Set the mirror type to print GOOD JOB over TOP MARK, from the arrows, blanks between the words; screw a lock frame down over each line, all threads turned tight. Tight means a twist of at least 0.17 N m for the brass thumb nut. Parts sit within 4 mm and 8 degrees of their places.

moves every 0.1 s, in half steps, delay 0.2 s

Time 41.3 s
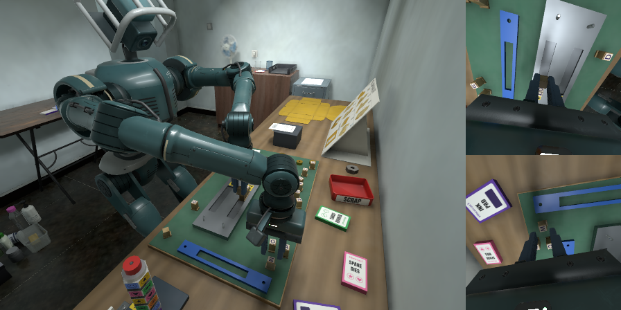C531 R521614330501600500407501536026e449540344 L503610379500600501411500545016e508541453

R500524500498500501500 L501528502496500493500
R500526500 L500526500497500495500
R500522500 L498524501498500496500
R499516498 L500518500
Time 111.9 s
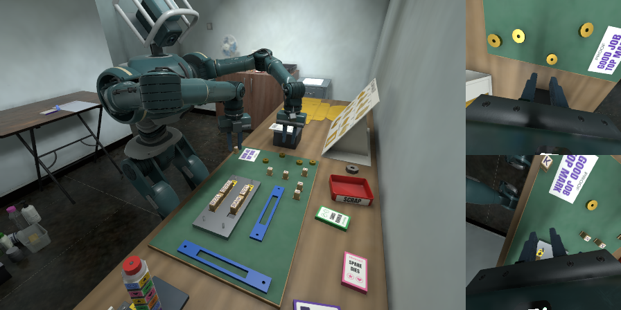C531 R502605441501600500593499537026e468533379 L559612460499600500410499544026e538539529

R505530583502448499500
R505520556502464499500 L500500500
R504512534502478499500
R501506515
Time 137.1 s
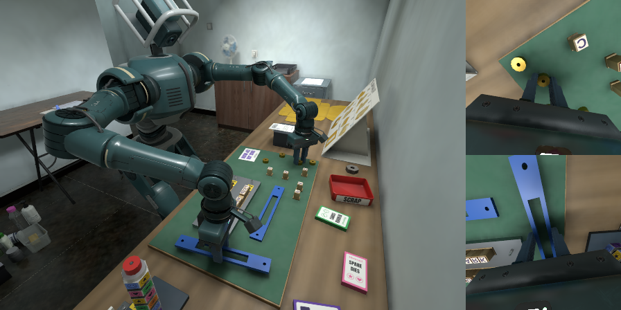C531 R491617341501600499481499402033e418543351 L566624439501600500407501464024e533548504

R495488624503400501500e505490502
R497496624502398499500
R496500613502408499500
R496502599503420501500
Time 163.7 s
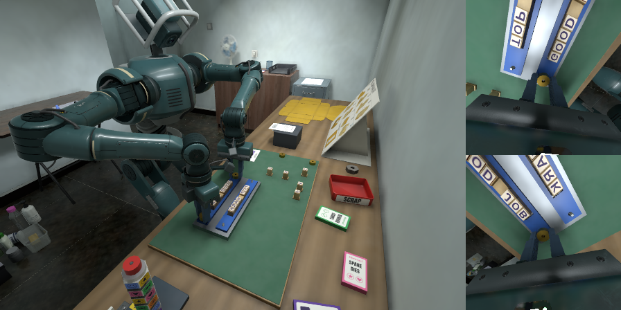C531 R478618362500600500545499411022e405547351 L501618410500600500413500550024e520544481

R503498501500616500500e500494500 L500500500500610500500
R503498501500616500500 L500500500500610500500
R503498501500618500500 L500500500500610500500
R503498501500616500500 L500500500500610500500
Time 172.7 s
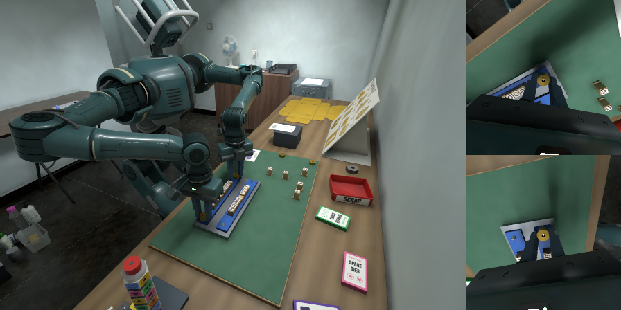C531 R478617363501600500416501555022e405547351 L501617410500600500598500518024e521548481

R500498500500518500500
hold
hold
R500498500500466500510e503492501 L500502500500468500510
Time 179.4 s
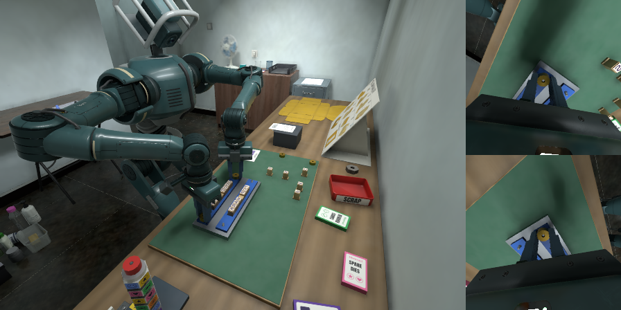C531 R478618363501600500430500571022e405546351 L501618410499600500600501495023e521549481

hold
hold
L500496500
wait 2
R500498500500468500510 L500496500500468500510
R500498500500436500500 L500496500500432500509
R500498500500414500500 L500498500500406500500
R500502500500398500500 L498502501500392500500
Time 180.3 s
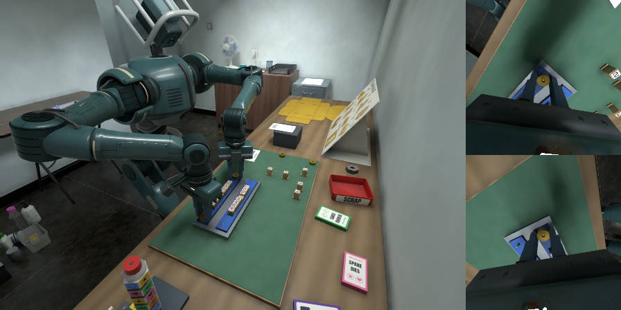C531 R478617363501600500415501553032e405547351 L501617410500600500598500520032e521548481

R500502500500392500500 L500502500500384500500
R500500500500392500500e503492501 L500500500500382500500
R500500500500390500500 L500500500500382500500
R500500500500390500500 L500500500500384500500
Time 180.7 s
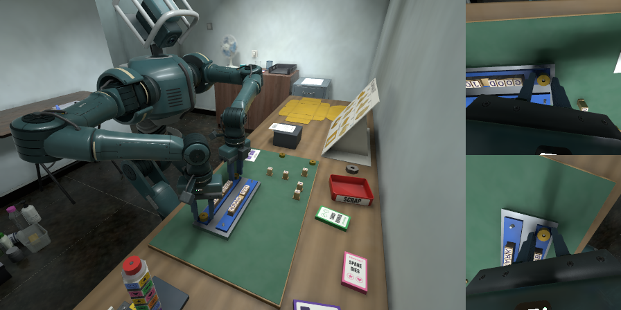C531 R478618363501600500403501476032e405546351 L501618410500600500549500587032e520547481

R498500501500390500500 L500500500500384500500
R500500500500392500500 L500500500500384500500
R500500500500392500500 L500500500500382500500e497486499
R500500500500392500500 L500500500500382500500
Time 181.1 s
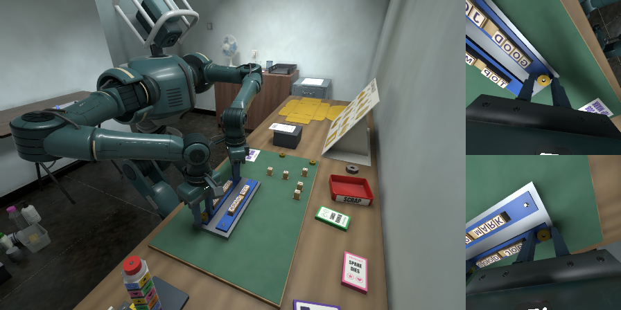C531 R478618363501600500452500412032e405547351 L501618410500600500464500593032e520546481

R500500500500392500500e503496501 L500500500500384500500
R500500500500390500500 L500500500500384500500
R500500500502392499500 L500500500500384500500
R500500500500392500500 L500500500500384500500
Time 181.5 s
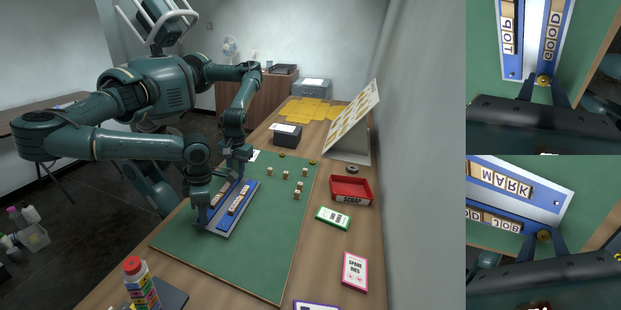C531 R478618363501600499533499405032e405546351 L501618410500600501405500530032e519543480

R500500500500392500500e500498500 L500500500499384498500
R500500500500390500500 L500500500499384498500
R500500500500390500500 L498500501500382500500
R500500500500392500500e503496501 L500500500500384500500e495484498
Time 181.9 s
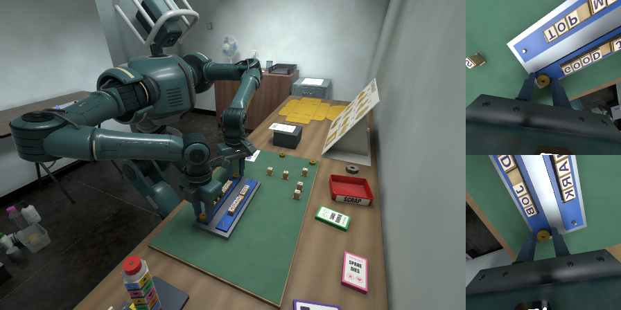C531 R478618363501600500592499461032e405547351 L501618410500600500416501445032e519541480

R500500500501392502500 L500498500500384500500
R500498500500394500500 L500498500500384500500
R500502500500406500500 L500500500500384500500
R500502500500424500468 L500500500500386500500
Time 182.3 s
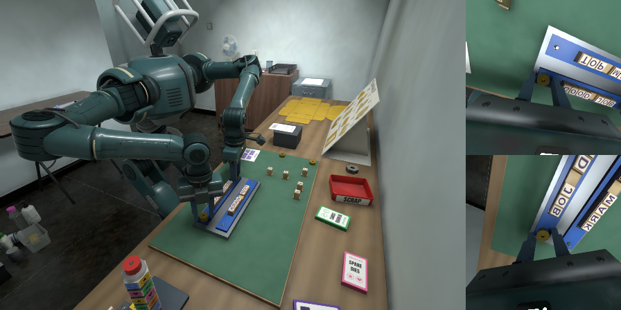C531 R478618363501600500591499540032e405546351 L501618410500600501490501400032e517538479

R500500500500456500500 L500500500500398500500
R500500500 L500500500500418500468
R501500502500498500500 L500500500500452500500
hold
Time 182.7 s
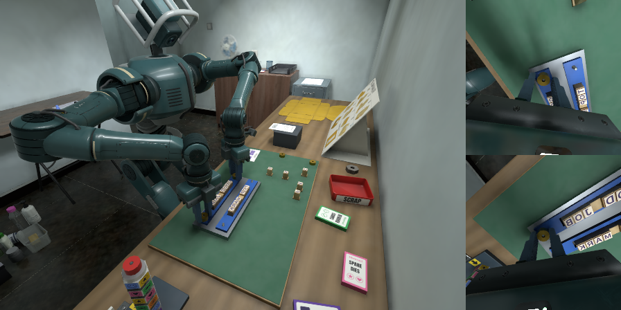C531 R478618363501600500571500570023e405547351 L501618410500600501561501421029e516535478

hold
hold
hold
hold
hold
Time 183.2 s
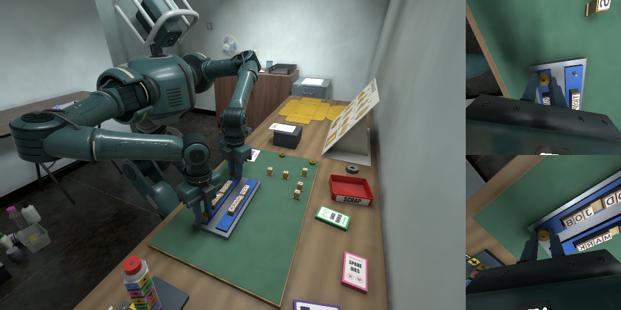C531 R478618363501600500571500571022e405547351 L501618410500600501567501425023e516535478

hold
hold
L500504500
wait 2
R503500501500532500500 L501504502500532500500
R503500501500564500500e500494500 L501504502500568500500
R503500501500586500500 L501504502500594500500
R503500501500600500500 L501504502500610500500
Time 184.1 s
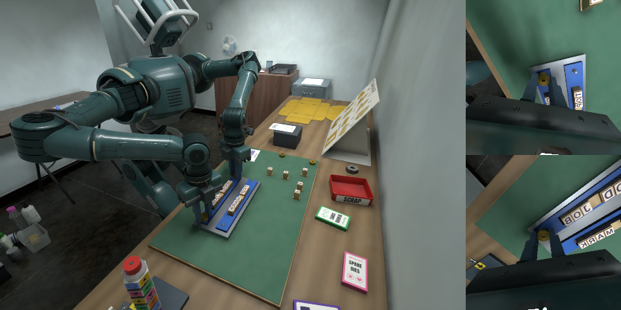C531 R478618363501600500585500552022e405546351 L501618410500600500547500412022e516536478

R503500501500604500500 L500504500500616500500
R502500499500606500500 L500504500500616500500
R502500499500608500500e500496500 L500504500500616500500
R503500501500608500500 L500504500500618500500
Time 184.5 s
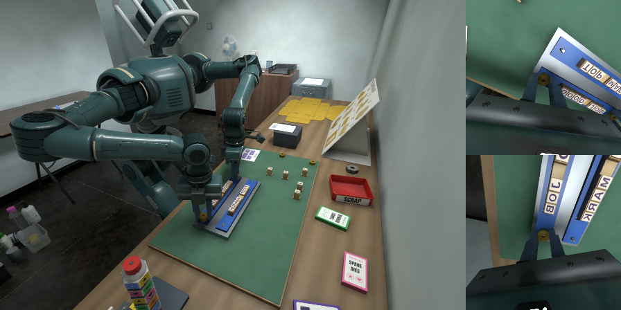C531 R478618363500600500598500478022e405547351 L501618410500600500464500407022e518539479

R503500501500606500500 L500504500500618500500
R503500501500606500500 L500504500500618500500
R501500502499606498500e498496501 L500504500500618500500
R501500502499606498500 L500502500500618500500
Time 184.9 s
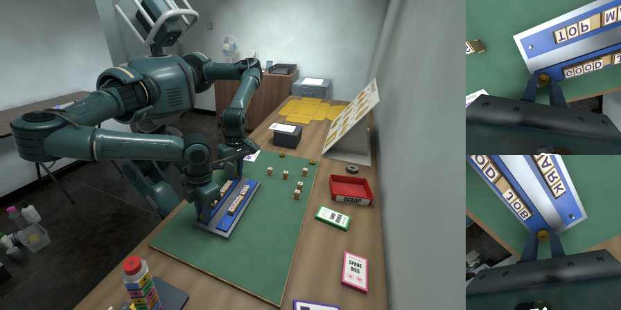C531 R478618363500600500551500414022e406547351 L501618410500600500405500468022e519542480

R501500502500606500500 L500502500502616499500e500506500
R501500502500602500500 L500502500502616499500
R501500502500592500500 L500502500500616500500
R501500502500576500500 L500502500500616500500
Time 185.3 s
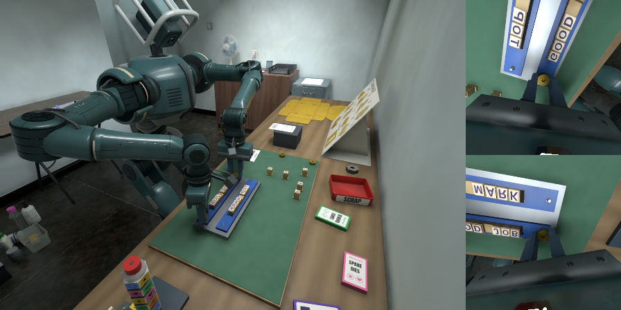C531 R478618363501600500474500403022e405546351 L501618410500600500415500553022e520544481

R501500502500544500500 L500502500500616500500
L500502500500616500500
L498502501500616500500
L498502501500612500500
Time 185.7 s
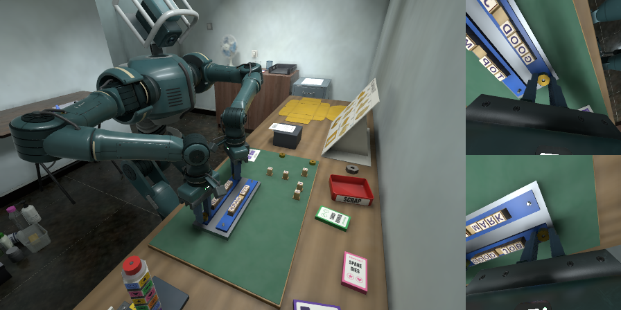C531 R478618363501600500441500419022e405547351 L501618410500600500488500599022e520546481

L498502501500602500500
L498502501500584500500
L498502501500548500500
L498502501500516500500
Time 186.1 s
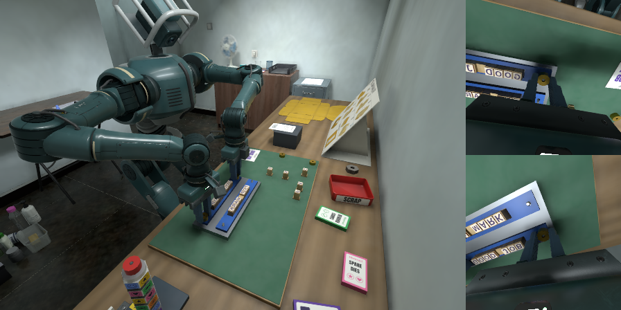C531 R478618363501600500441500419022e405547351 L501618410500600500560500580022e521548481

hold
hold
R501500502500532500500 L498502501501532502500
R501500502500560500500 L498502501501560502500
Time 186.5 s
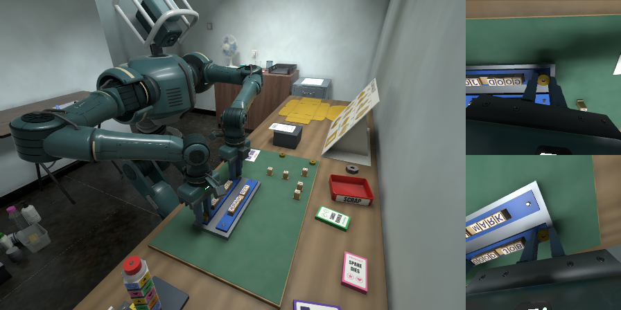C531 R478618363501600500441500419022e405547351 L501618410500600500565500576022e521548481

R501500502500544500500 L499502503500544500500
R501500502500516500500
hold
hold
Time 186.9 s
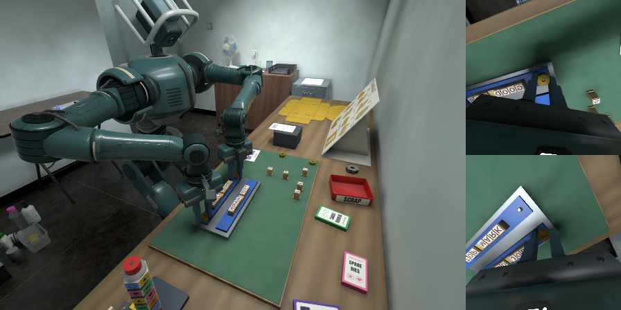C531 R478618363501600500421500439022e405547351 L501618410500600500585500553022e521548481

L499502503501530502500
L499502503500556500500
L499502503500540500500
L499502503503516501500
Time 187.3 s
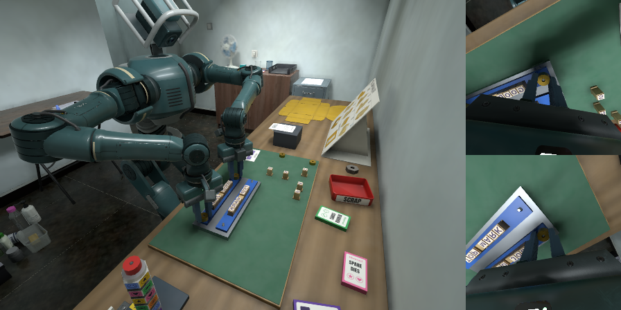C531 R478618363501600500420500439022e405547351 L501618410500600499594500534022e521549482

L499502503503504501500
hold
hold
L499502503500526500500
L499502503500548500500
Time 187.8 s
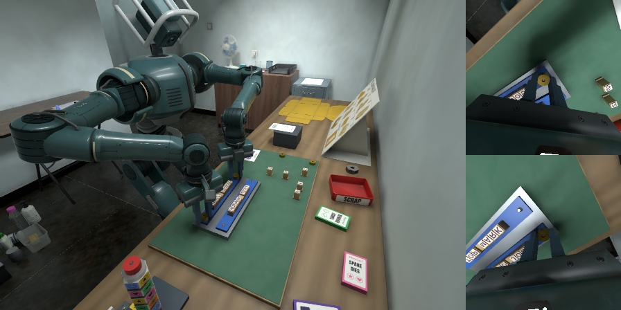C531 R478618363501600500420500439022e405547351 L501618410500600500596500528022e521549481

L501502502500536500500
hold
hold
R501498502500500500510 L501500502502502499510
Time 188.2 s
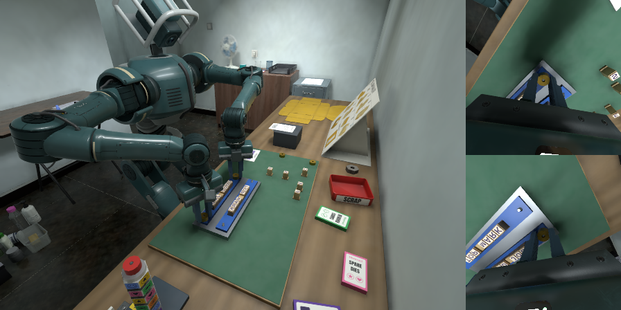C531 R478618363501600500420500440022e405547351 L501618410500600500600500506022e521549482

R501496502500500500509 L501500502502502499509
R501492502 L500496500
R500488500500500500503 L500490500500502500503
R500482500500498500500 L500482500500500500500
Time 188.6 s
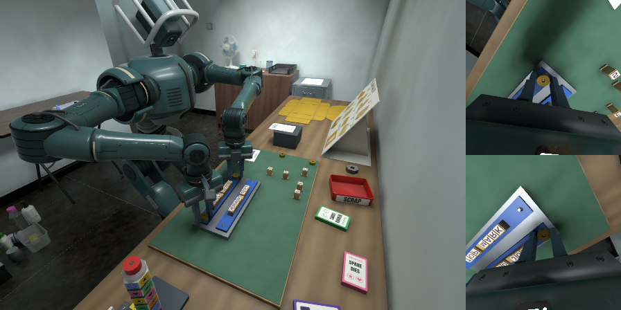C531 R478617363501600500420500440031e405547351 L501618410500600500600500505031e521549481

R505476504500492500500e503484501 L505478502500494500500
R516480518500476500500e521484500 L517482507500480500500
R531486533501458502500 L531486511500462500500e511484517
R546494548501436502500 L548492518498442501500
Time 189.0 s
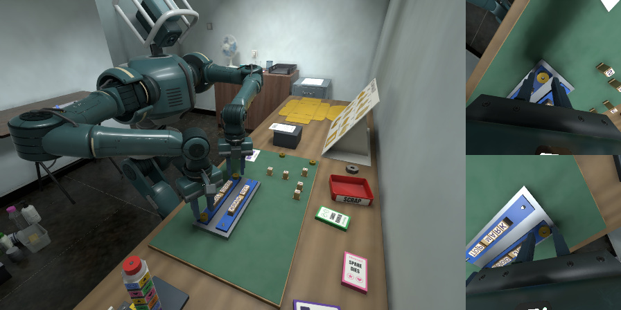C531 R479613364501600500423501436034e407545351 L502614410500600500600500508034e522547483

R558498562500418500500 L561498522498424501500
R564500570500406500500 L570502526500414500500
R565500572502404499500 L574500529500408500500
R560502566502412499500 L574500529498406501500
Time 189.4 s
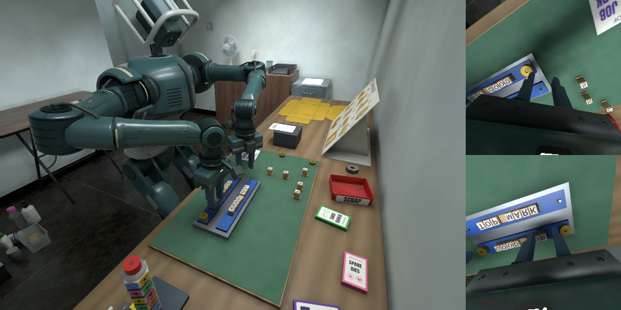C531 R490612375500600500467500406034e423543352 L513613414500600500584500554034e526545489

R551500554499426498500e565494520 L575500526498406501500
R536500538499448498500e548492518 L576500528500406500500
R521500523502468499500 L576500528500406500500
R508500511502486499500 L574500529499406498500
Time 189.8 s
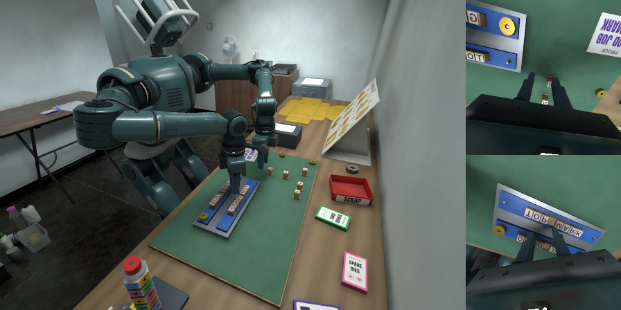C531 R503612389501600500528499404034e437542356 L530613420500600499527501596034e530545496

R502500504 L574500529499406498500
L576498528498406501500
L575500526498406501500
L576502528500406500500e501500506
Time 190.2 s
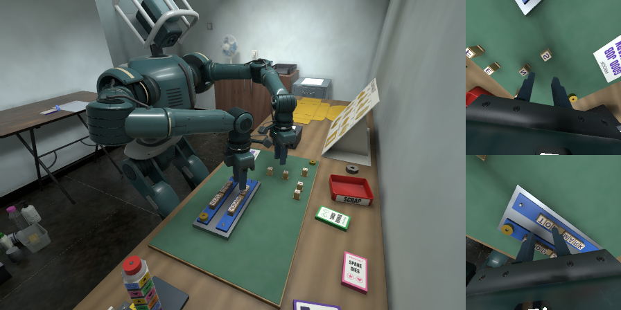C531 R505612391501600500537500407034e439542356 L547613427501600499457501590034e532545500

L574500529498408501500e501496502
L573500527498408501500e497502499
L573504527498408501500e497514490
L565506525500418500500
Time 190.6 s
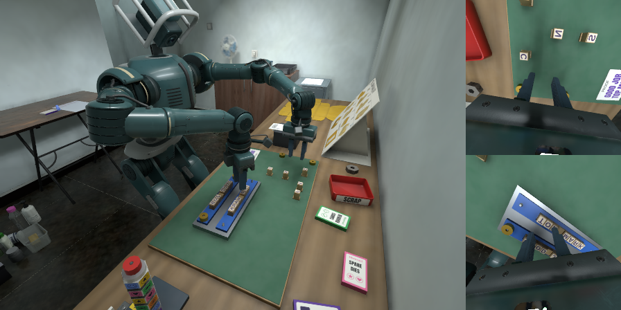C531 R505612391501600500537500407034e439542356 L563613433501600499408501540034e532545501

L554506521500432500500
L539506513499452498500
L523504508499472498500
L511502503500488500500
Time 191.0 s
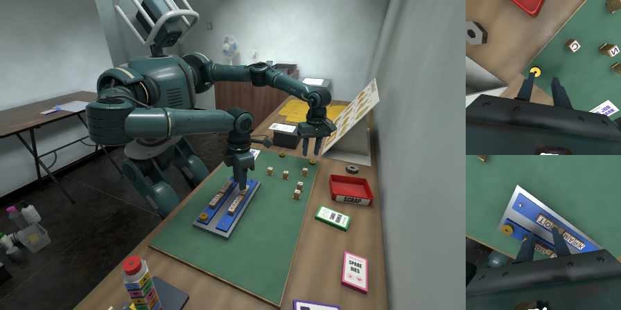C531 R504612391501600500537500407034e438542356 L577614437501600499402501482034e531549497

hold
hold
hold
hold
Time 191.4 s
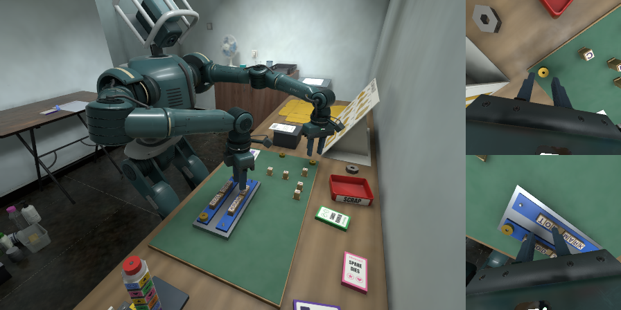C531 R504612391501600500537500407034e438542356 L579614438501600499404501474034e530550496

hold
hold
R500502500
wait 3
L500504500500498500500
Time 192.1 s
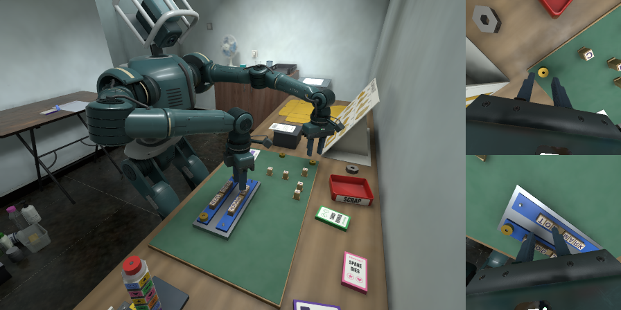C531 R504612391501600500537500407034e438542356 L579614438501600499403501474034e530550496

L500510500500496500500
L500518500
L500524500500498500500
L500528500
L500530500
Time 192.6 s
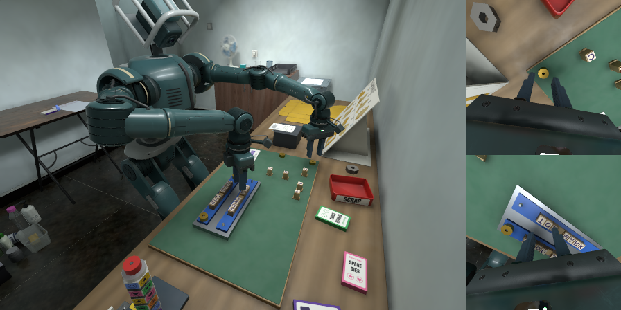C531 R504612391501600500537500407034e438542356 L579617438501600499404501472034e530552495

L500526500
L500522500
L500514500
L500506500
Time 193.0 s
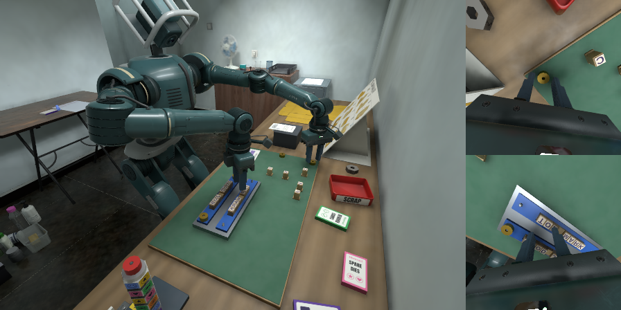C531 R505612391501600500537500407034e439542356 L579623438501600499404501472034e529555494

L500502500
L500500500500500500466
hold
L500500500
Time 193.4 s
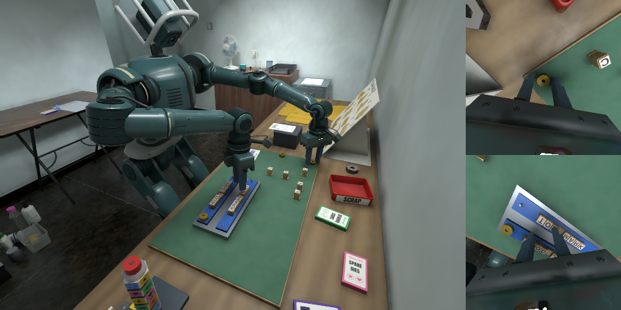C531 R505612391501600500537500407034e439542356 L579624438501600499404501472034e529556494

hold
hold
hold
hold
